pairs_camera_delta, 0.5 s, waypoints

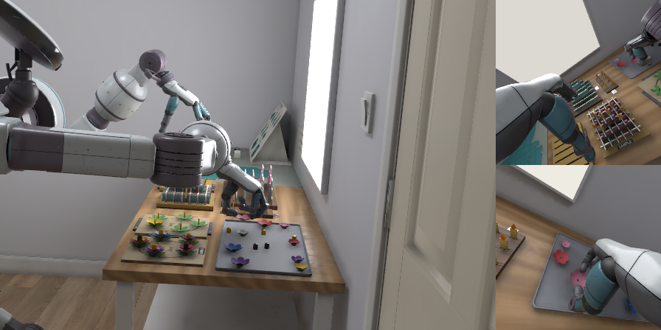R -13 158 1893, -7 98 19, 96 11 -25, 19, tips 24 30 133, 25 85 135, 9 54 86. L -218 -119 2190, -7 98 18, -100 -7 1, 119, tips 21 14 152, 30 -130 154, 6 -130 154. Camera 538, 7 -98 -18

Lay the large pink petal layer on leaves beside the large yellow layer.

R: position x=-174 y=-34 z=+15 rotation rx=+1.9 ry=-31.2 rz=-5.8 grip=-2 thumb thumb_x=+0 thumb_y=+1 thumb_z=+0 index index_x=+0 index_y=-2 index_z=-1 middle middle_x=+0 middle_y=+0 middle_z=+0 | L: position x=+0 y=+0 z=+0
